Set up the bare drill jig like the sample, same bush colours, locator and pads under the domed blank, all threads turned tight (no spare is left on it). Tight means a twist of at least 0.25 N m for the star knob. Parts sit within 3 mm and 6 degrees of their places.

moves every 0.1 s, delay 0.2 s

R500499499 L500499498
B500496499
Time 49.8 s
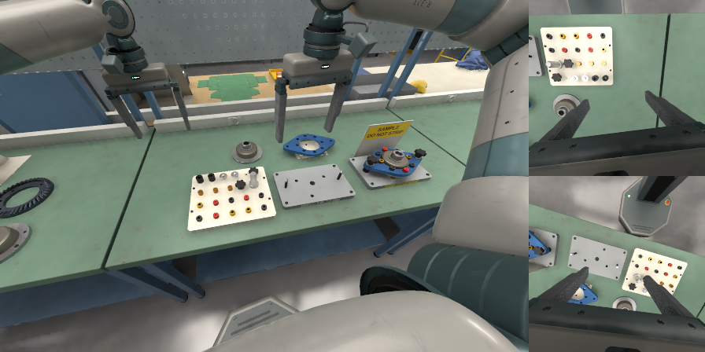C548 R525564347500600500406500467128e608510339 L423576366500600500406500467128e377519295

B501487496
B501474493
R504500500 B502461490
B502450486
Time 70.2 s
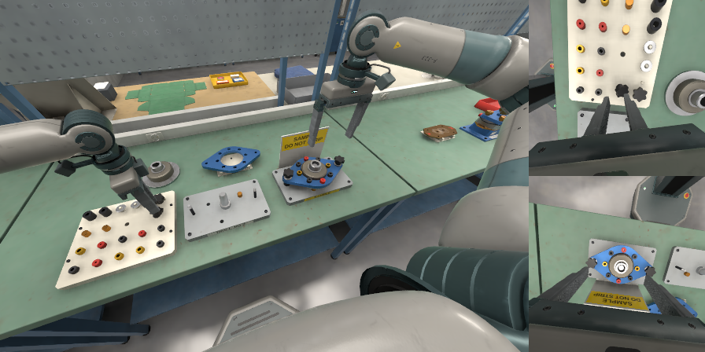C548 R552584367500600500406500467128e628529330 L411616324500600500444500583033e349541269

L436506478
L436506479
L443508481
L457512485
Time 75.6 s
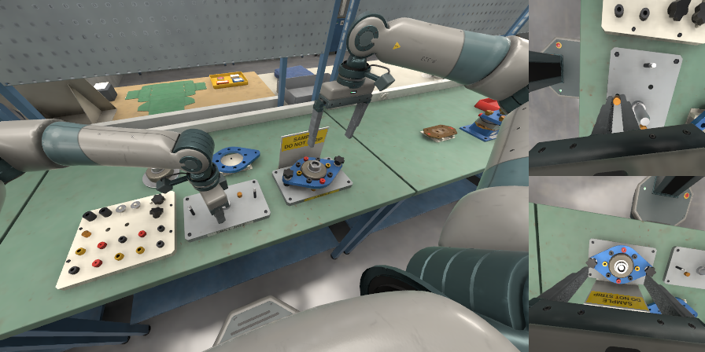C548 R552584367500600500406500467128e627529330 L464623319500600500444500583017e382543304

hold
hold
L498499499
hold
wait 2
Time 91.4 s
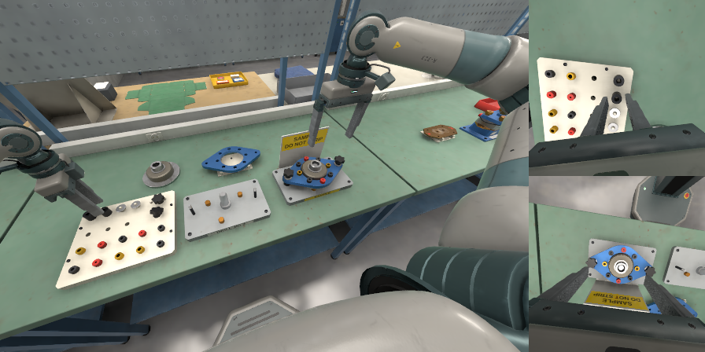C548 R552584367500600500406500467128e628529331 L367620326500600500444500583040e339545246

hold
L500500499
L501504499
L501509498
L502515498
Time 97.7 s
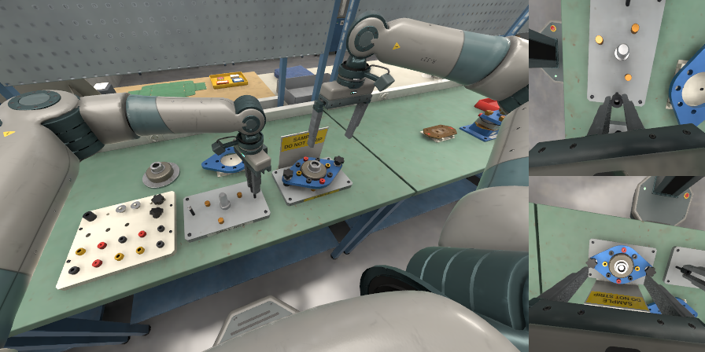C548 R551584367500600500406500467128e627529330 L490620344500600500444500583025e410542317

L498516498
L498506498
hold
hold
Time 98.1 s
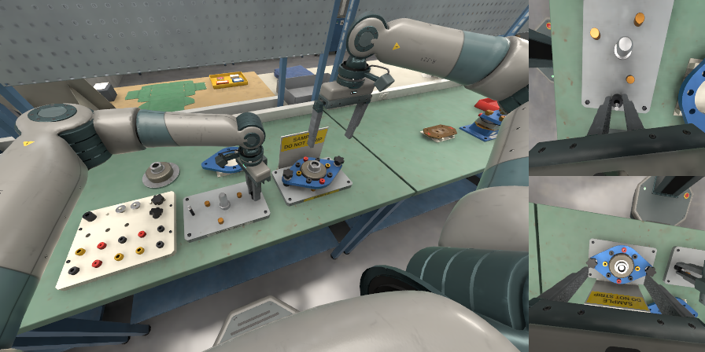C548 R551584367500600500406500467128e627529330 L490627344500600500444500583025e410546317

hold
L499499499500500500500
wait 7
L499499499500500500511
hold
hold
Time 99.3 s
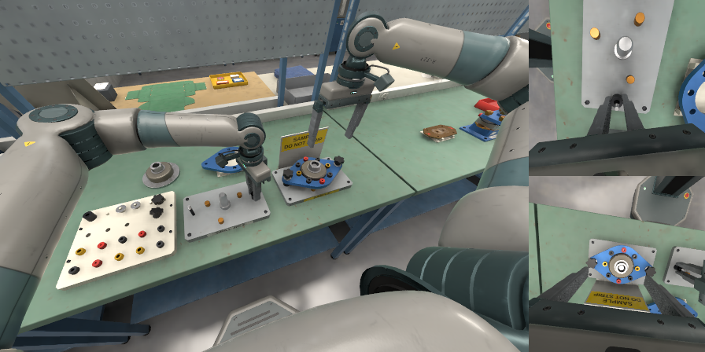C548 R551584367500600500406500467128e627529330 L490627344500600500444500583025e410546317

hold
L500497498
L499488498
L495477497500500500504
L484469496
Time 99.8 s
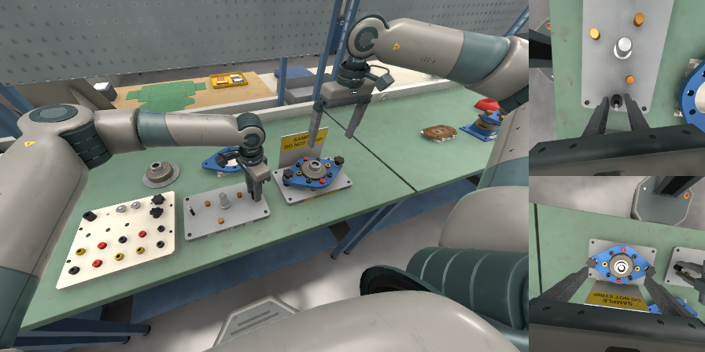C548 R551584367500600500406500467128e627529330 L490627344500600500444500583036e410546317

L471466494
L455469492
L444474490
L437481489e446487473
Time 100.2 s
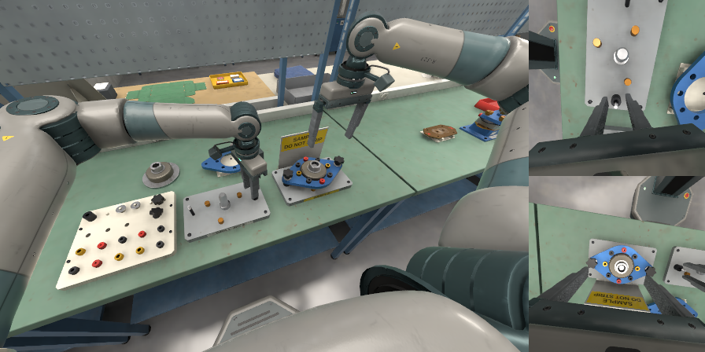C548 R551584367500600500406500467128e627529330 L486619343500600500444500583040e405541316

L433488488
L433495488
L432500488
L432503488
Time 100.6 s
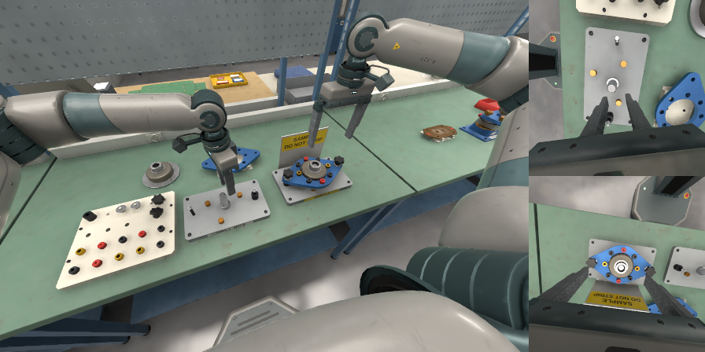C548 R551584367500600500406500467128e627529330 L467612340501600500444500583040e388536307

L432504488
L432504488e454504458
L432504488e458503457
L432503488e461503456
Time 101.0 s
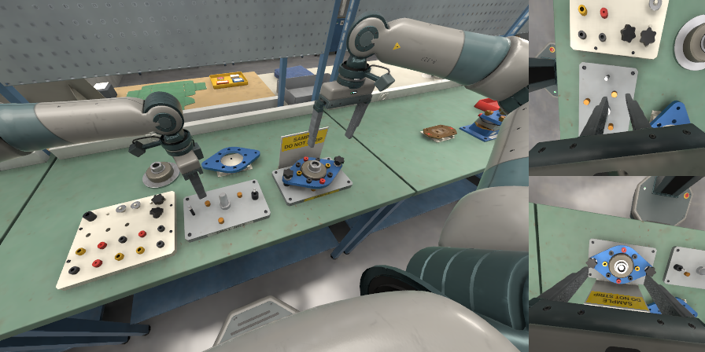C548 R552584367500600500406500467128e627529330 L444612336501600500444500583040e370538294

L433503488e463506455
L432503488e466505454
L432504488
L432504488
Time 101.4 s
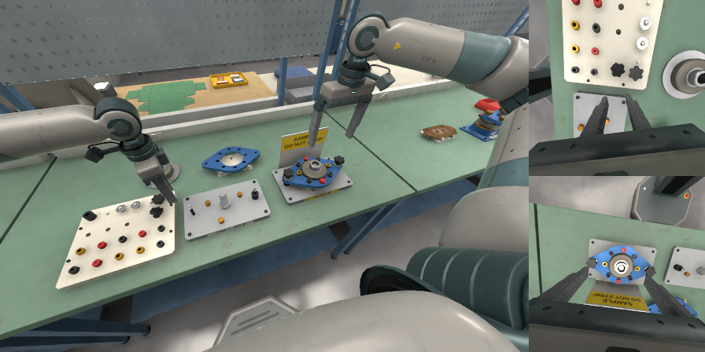C548 R552584367500600500406500467128e628529330 L419614332501600500444501583040e353540275

L432503489
L432503489
L432503488e481503458
L433503488
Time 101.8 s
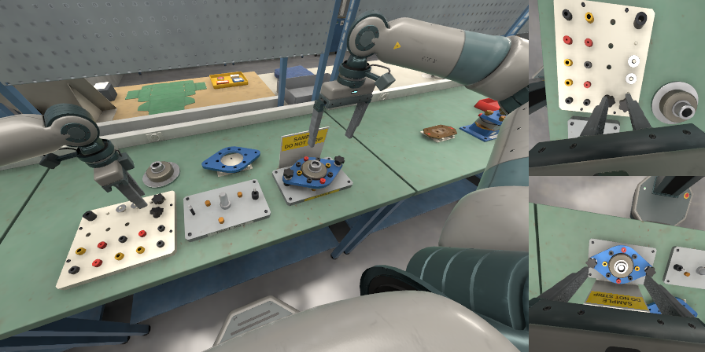C548 R552584367500600500406500467128e628529330 L399615329501600500444501583040e346541263

L433503488501500501500
L433503488
L436505489
L448508491
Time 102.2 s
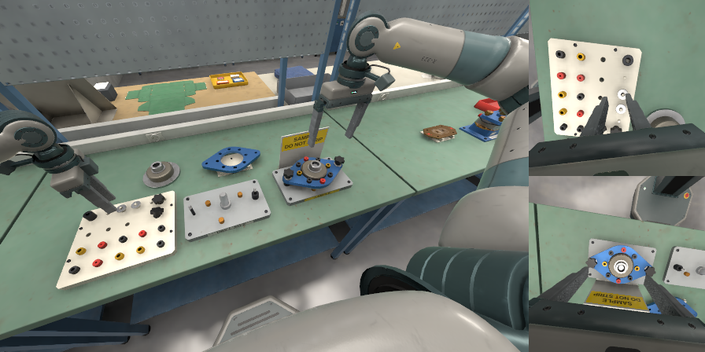C548 R552584367500600500406500467128e628529331 L374616325501600500444500583040e339543246

L463512494
L480510496
hold
hold
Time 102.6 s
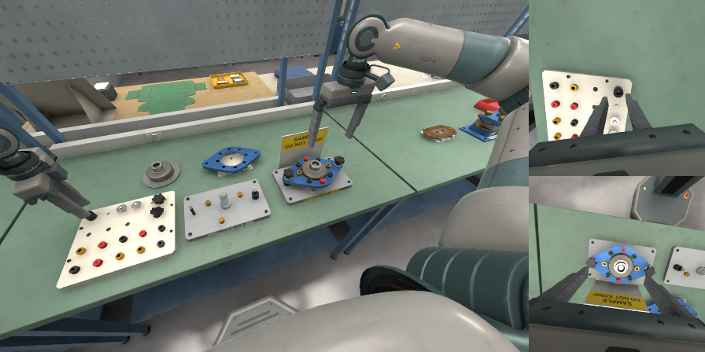C548 R552584367500600500406500467128e628529331 L357620323501600500444500583040e337546239

hold
hold
hold
hold
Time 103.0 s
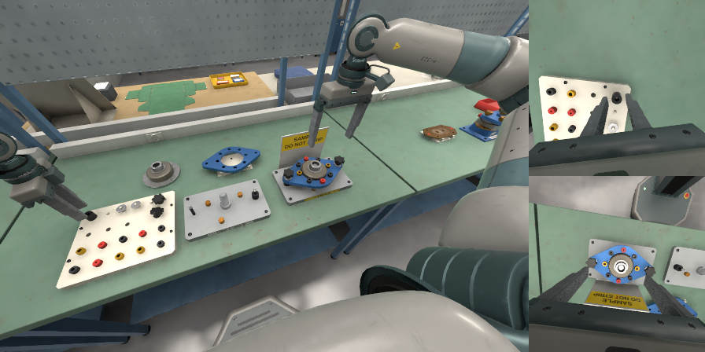C548 R552584367500600500406500467128e628529331 L356621322500600500444500583040e337546239

L502499500
hold
hold
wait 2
L501504499
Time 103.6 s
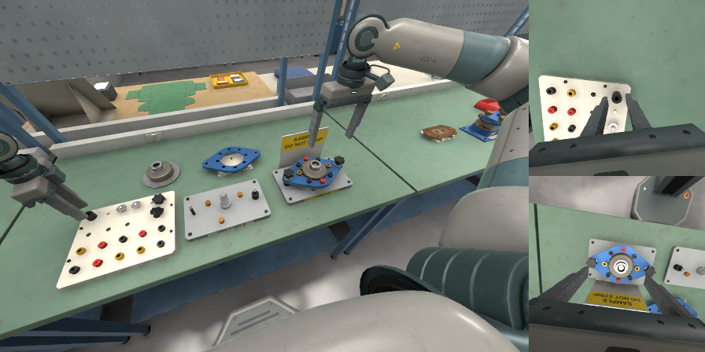C548 R552584367500600500406500467128e628529331 L356620323500600500444500583040e337546239

L502509499
L502514500e501502504
L501516500
L500513499
L500509499
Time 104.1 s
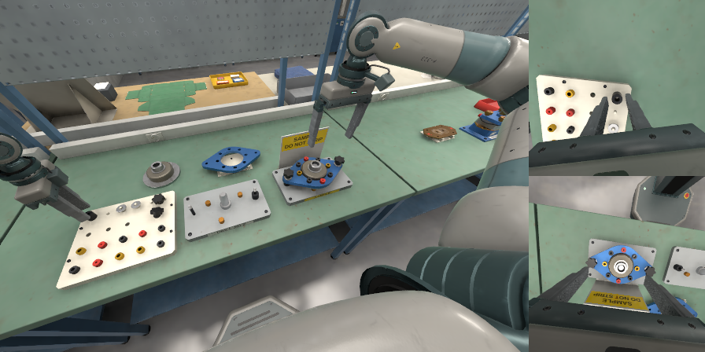C548 R552584367500600500406500467128e628529331 L357623323500600500444500583040e337547240

hold
hold
hold
L501499499500500500460
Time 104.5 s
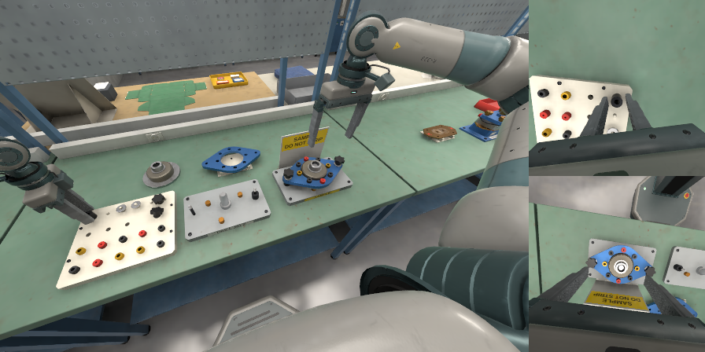C548 R552584367500600500406500467128e628529331 L357627323500600500444500583040e337548240

hold
hold
hold
L501497499
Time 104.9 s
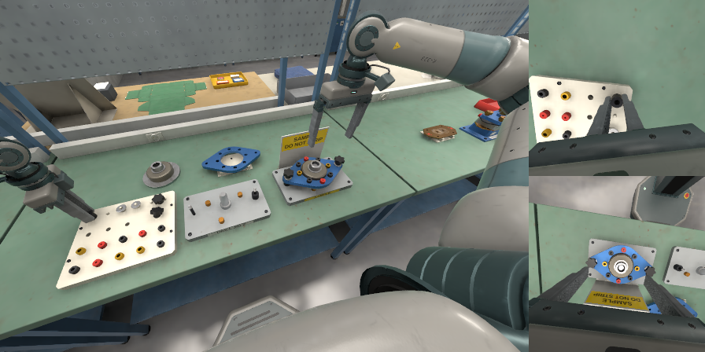C548 R552584367500600500406500467128e628529331 L357627323500600500444500583025e337548240

L501488499
L504477499
L517470500
L533471501
L550477502
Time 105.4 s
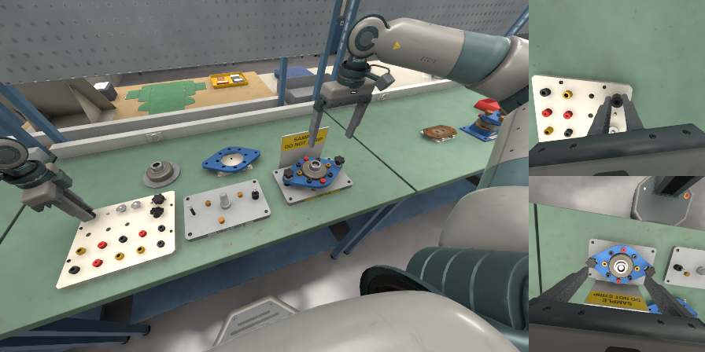C548 R552584367500600500406500467128e628529331 L358623322500600500444500583025e337546240

L562484502e508490526
L568489502
L570490502
L570492502
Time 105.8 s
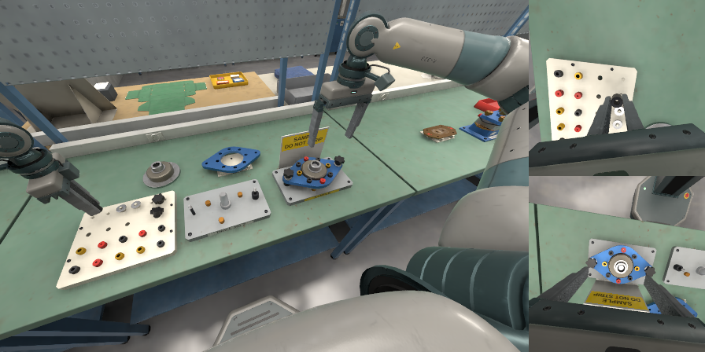C548 R552584367500600500406500467128e628529331 L371616323499600500444499583025e339544244

L570491502
L570491502e522491546
L570491502e524489546
L570491501
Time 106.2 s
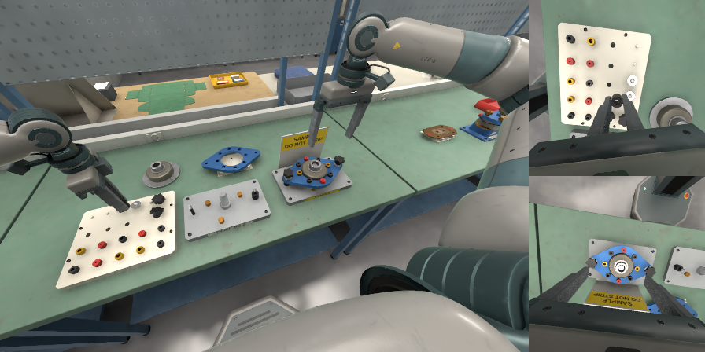C548 R552584367500600500406500467128e628529331 L397613325499600500444499583025e345540260

L570492501
L570491502
L567493502
L556498501e533495540
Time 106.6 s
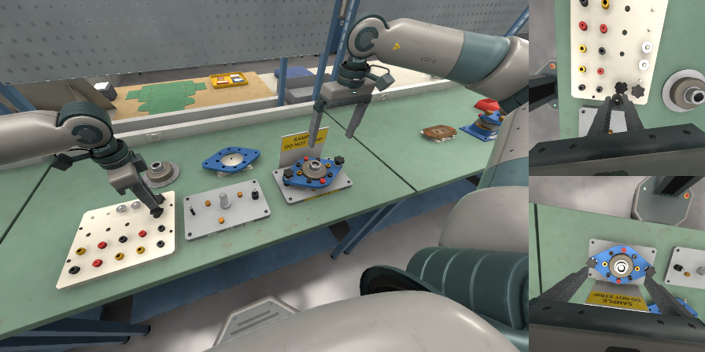C548 R552584367500600500406500467128e628529330 L420611326499600500444499583025e354537276

L541505500
L523506499
hold
L502501499500500499500
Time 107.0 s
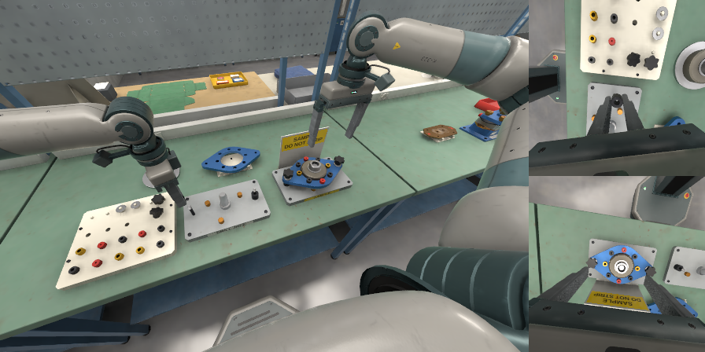C548 R552584367500600500406500467128e627529330 L437610326499600500444499583025e362536286

hold
L499499499
hold
hold
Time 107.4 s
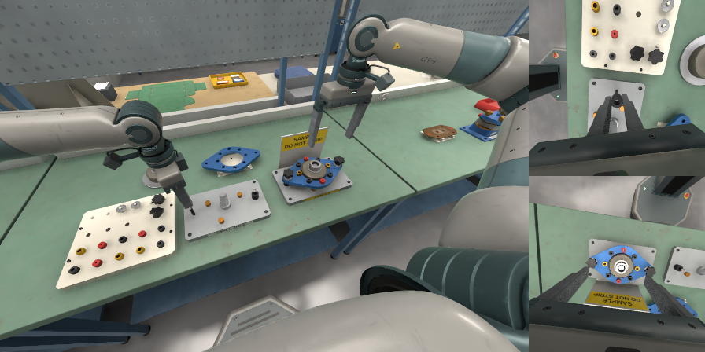C548 R552584367500600500406500467128e628529330 L440612326500600500444500583025e364536288

hold
L498499498
hold
hold
hold
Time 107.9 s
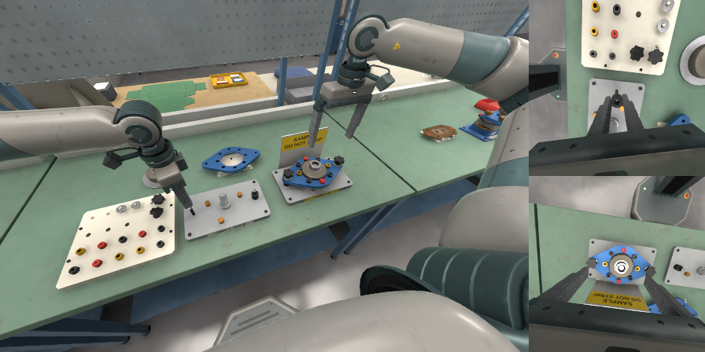C548 R552584367500600500406500467128e627529330 L439612326500600500444500583025e364536288

hold
L499503498
L499508497
L499519497
L499528498
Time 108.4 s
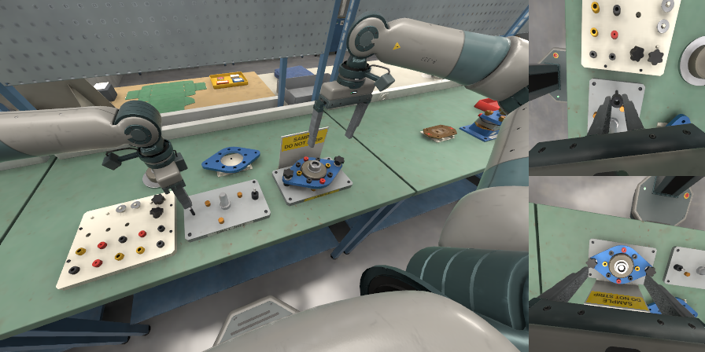C548 R552584367500600500406500467128e627529330 L439612326500600500444500583025e364537288

L499536498
L499537498
L499528498
L498517498
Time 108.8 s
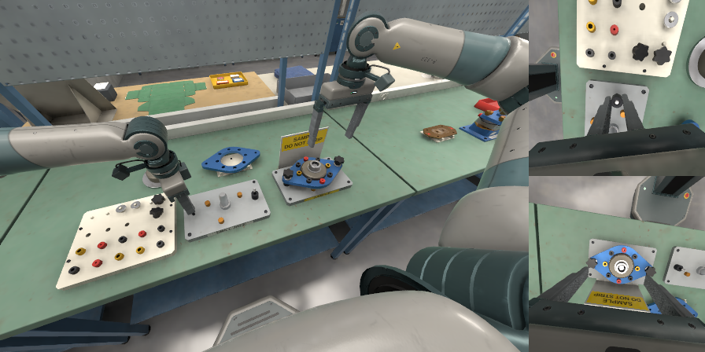C548 R552584367500600500406500467128e627529330 L439621326501600500444500583025e363542288

hold
hold
hold
hold
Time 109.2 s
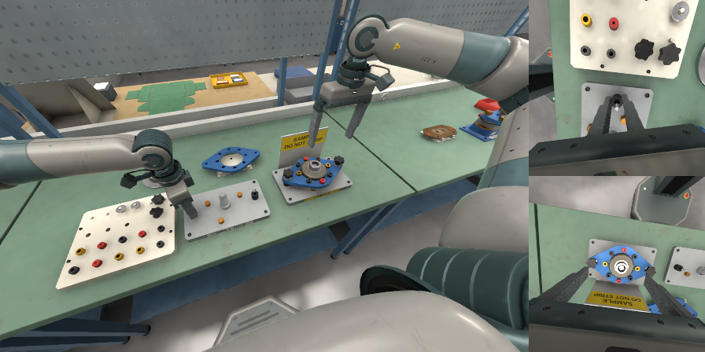C548 R552584367500600500406500467128e627529330 L439627326500600500444500583025e363547289

L499499499500500500500
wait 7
L499499499500500500511
hold
hold
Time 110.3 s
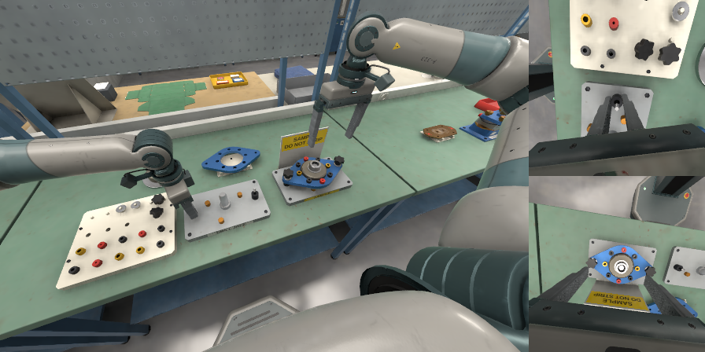C548 R552584367500600500406500467128e627529330 L439627326500600500444500583026e364547289

hold
R498498499500501500492 L500497498
R490495499498503501500 L499488498
R478493499496506502500 L499478498
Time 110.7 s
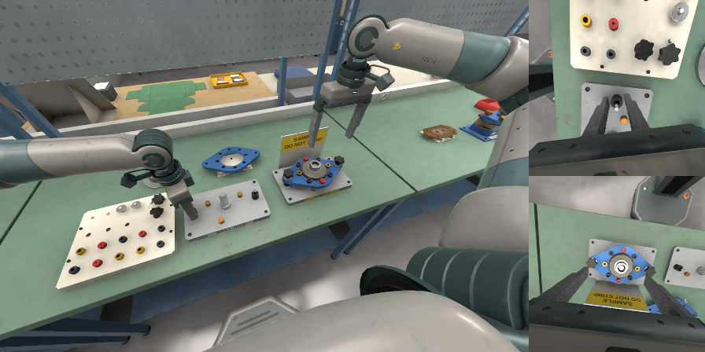C548 R552584367500600500405500467121e627529330 L439627326500600500444500583036e364547289

R460498500493511503500 L498467499
R444506501490516504500 L495462502500500500522
R433513503488519505500e454496534 L487465511500502500500
R429516503488520506500e452499533 L477472522500503500500
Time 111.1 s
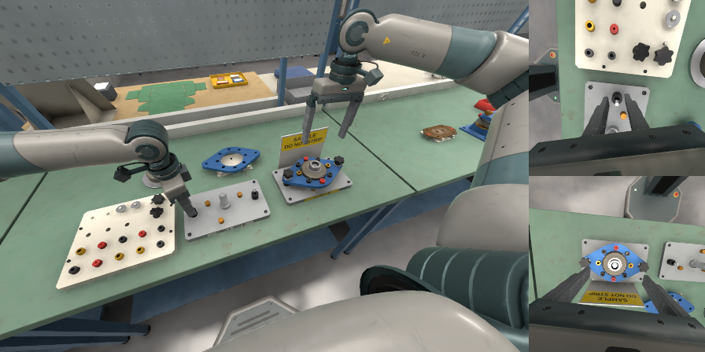C548 R544583368497600495403496475120e623528334 L439620326500600500444500583036e363544288

R429516503488520507500e453502530 L466482533500505500500
R429515503488520507500e454507528 L459488541500506500500
R429515503488521507500e454510526 L454493545500507501500
R429514504488521507500e454512524 L453495546500508501500
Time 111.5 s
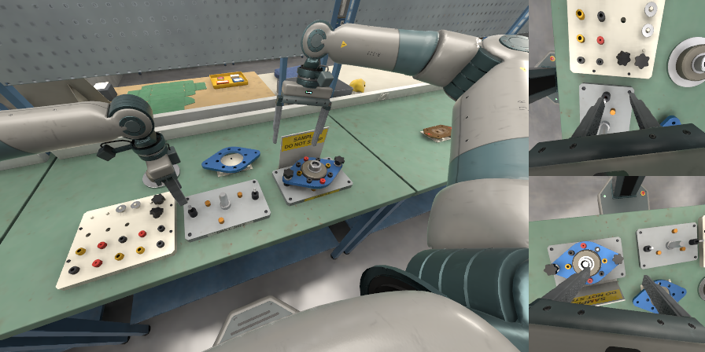C548 R521588369489598482401488499120e608527345 L431611334501600500447500585058e362538286

R428514504488521507500e454514522 L453496546501508501500
R429514504488520507500e454516520 L453496546501508500500
R429514504488520507500e454517518 L453496547501507500500
R429514504488521507500e454519516 L453496547501507501500
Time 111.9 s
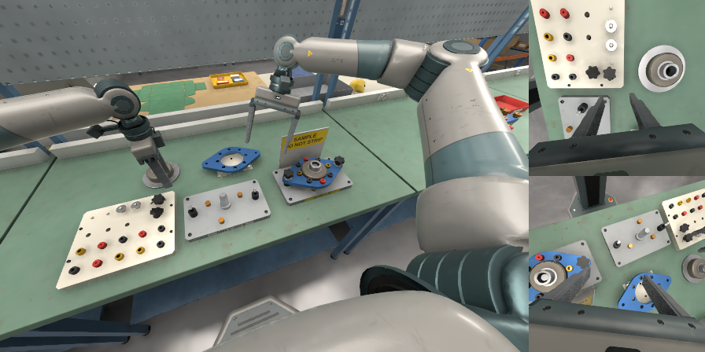C548 R497594370476593472405483525120e593530353 L416609349500600499455501589058e361539284

R429514505488521507500e455521514 L454495547501507501500
R429514506488521507500e455523512 L456497544501507501500
R429513506488521508500e456522510 L465502536501506501500
R429514506488521507500 L475508525
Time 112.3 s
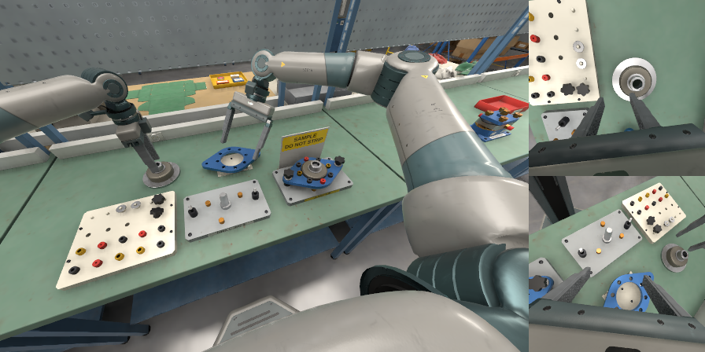C548 R473599372463587466415483549120e578536358 L401608365501600499463501593058e364539287

R429513506489521507500 L487508513
R429513507489521507500 L494504505501501501500
R429513507489521507500
R429513508488521507500
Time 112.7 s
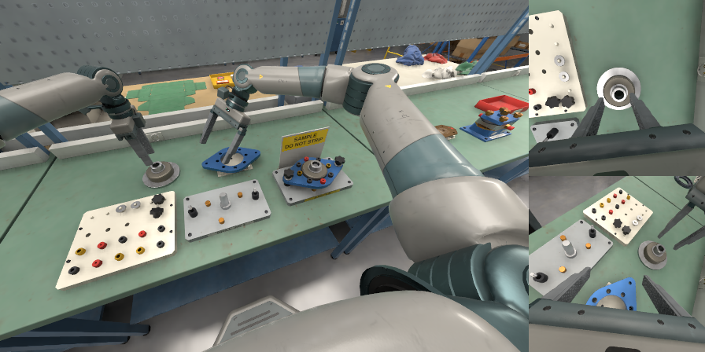C548 R450603374449579465430486570120e563542361 L392610373500600499467501594058e368541291

R430513508488521507500
R430513508488521507500
R431513506489520507500e450524493
R433512504491518507500
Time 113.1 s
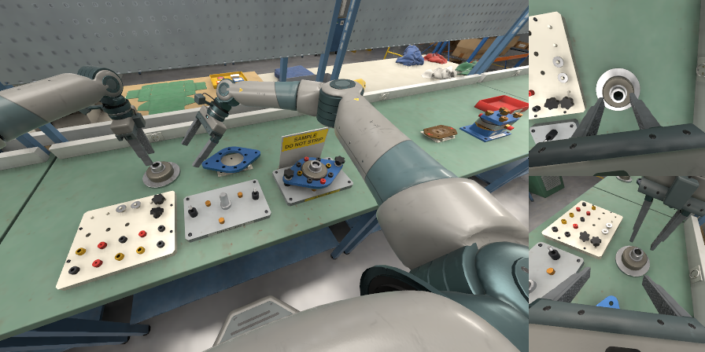C548 R423609377434568468452494587120e544553361 L392610374500600500467500594058e368541292

R437511496494512505500
R443510490
R451509486
R460506487 L501499499
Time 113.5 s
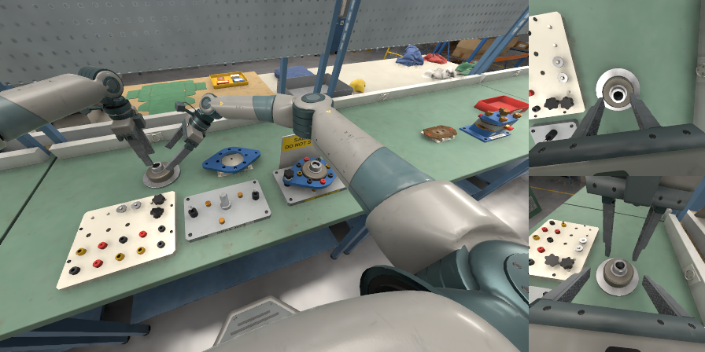C548 R401613377426562473466501594120e527559357 L392610374500600500467500594058e368541292

R476504491501501500500
hold
R499499499
hold
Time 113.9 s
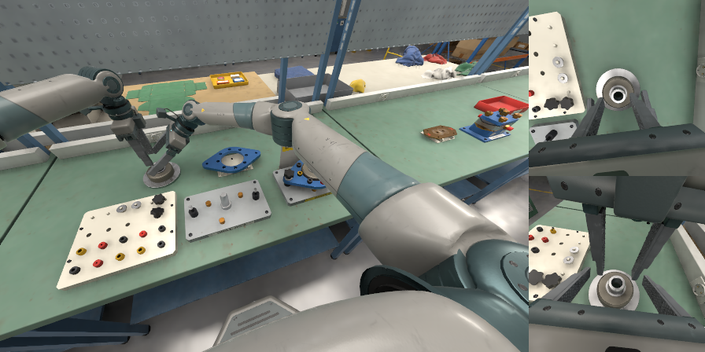C548 R390616373426562474467500594120e517561354 L392611374500600500467500594058e368541292

hold
hold
hold
L502499499
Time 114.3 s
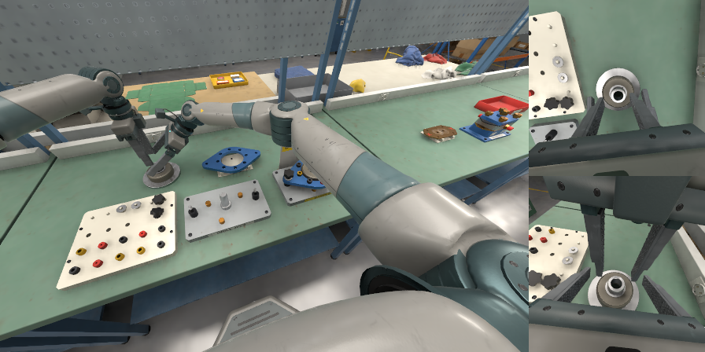C548 R390615373426562474467500594120e517561354 L392611374500600500467500594058e368541292

R502498498 L503499499
hold
L503498499
hold
R502499499
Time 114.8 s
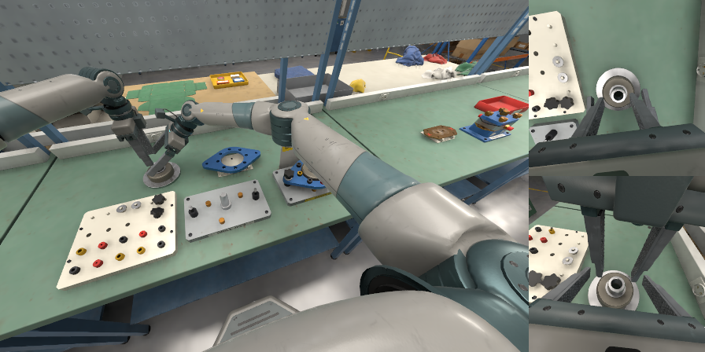C548 R390615373426562474467500594120e517561354 L392611374500600500467500594058e368541292

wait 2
R502503500 L501503500
R502509501 L501510502
R501517501 L501518502
R501523500 L501523502
